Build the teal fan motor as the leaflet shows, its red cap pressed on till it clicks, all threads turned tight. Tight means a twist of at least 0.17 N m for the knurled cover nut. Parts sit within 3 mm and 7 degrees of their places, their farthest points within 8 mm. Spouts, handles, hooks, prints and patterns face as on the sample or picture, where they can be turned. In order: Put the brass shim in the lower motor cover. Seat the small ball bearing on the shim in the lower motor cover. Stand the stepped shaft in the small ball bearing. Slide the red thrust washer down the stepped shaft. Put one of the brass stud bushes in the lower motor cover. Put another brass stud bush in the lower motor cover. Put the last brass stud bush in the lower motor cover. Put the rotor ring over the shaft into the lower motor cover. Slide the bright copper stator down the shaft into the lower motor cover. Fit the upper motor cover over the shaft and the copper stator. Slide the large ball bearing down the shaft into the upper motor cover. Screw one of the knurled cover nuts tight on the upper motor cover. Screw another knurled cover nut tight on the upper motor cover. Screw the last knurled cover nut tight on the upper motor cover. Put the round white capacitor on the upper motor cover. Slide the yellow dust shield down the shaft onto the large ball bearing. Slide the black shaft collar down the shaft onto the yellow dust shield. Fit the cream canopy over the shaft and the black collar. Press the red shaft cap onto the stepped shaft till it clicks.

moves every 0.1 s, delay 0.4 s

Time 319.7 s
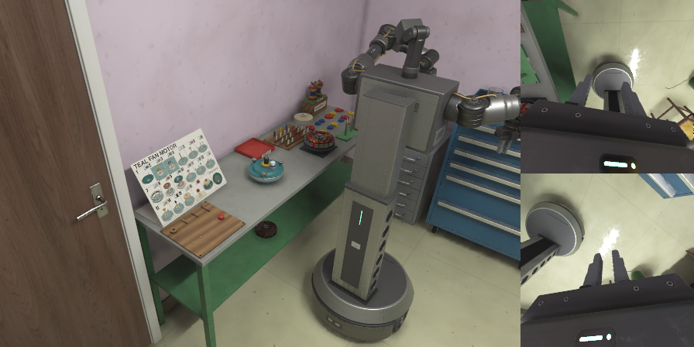C534 R787740655500600500599500510019e798648599 L708726736500600500563500422052e657633761

L461502529500478500500
L461501529500478501500e457502512
L460501529500478501500e456501509
L461501529500478500500e455504507
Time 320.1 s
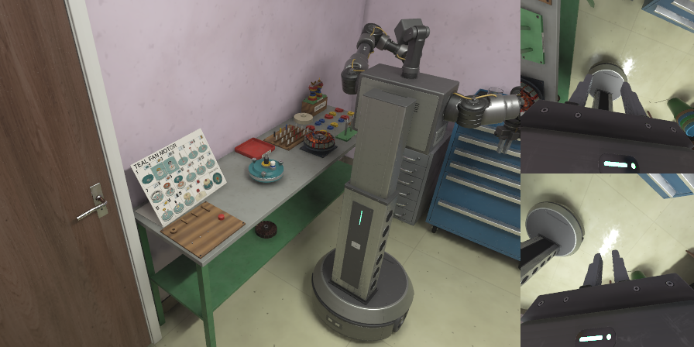C534 R786740654500600500599500510019e798648599 L691726748500600500585500447052e639634771

L461502529500477500500e454506506
L461502530500477500500e456506503
L461502530500478501500
L460502529500478501500
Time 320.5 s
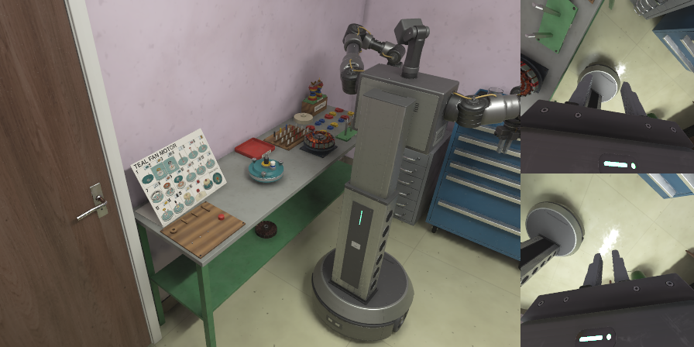C534 R786740654500600500599500510019e798648599 L672727762500600500598500482052e614636777

L461501528501478500500
L461501529501478500500
L461502529500478501500
L461502530500478501500e467505493
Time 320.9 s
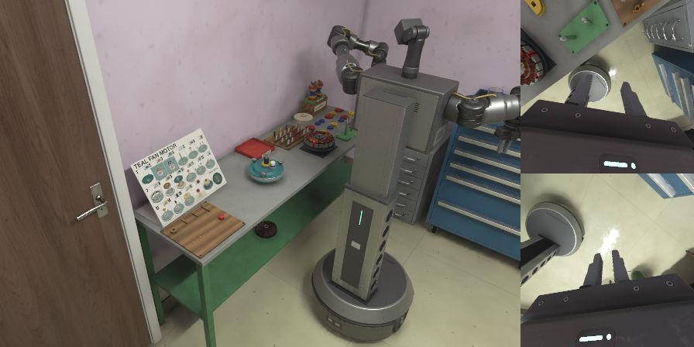C534 R786740654500600500599500510019e798648599 L657728773500600499599500512052e600639778

L462501530500478500500
L461501529500478500500
L460502529501477501500
L461502529501477501500
